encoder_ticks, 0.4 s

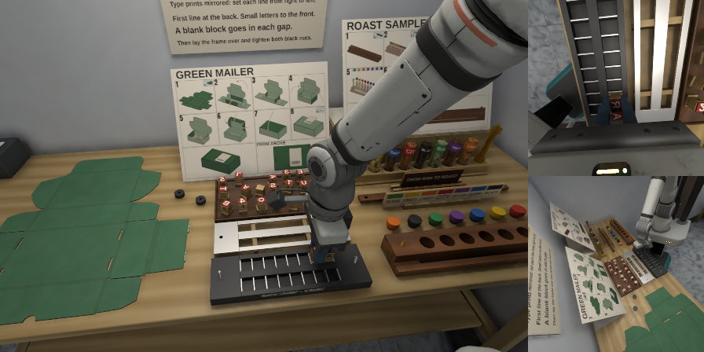R joints 6 16 134 2 30 115, 426 -37 42, 1 2 -100, 84 -55 0, 18. Torso joints 419. Base. Camera 226 261 521, 60 -49 -63, -64 -77 -1
2121,2226,3568,2070,2392,3359,18,419,0,0,2048

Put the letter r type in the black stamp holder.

2121,2228,3568,2070,2390,3359,33,419,0,0,2048
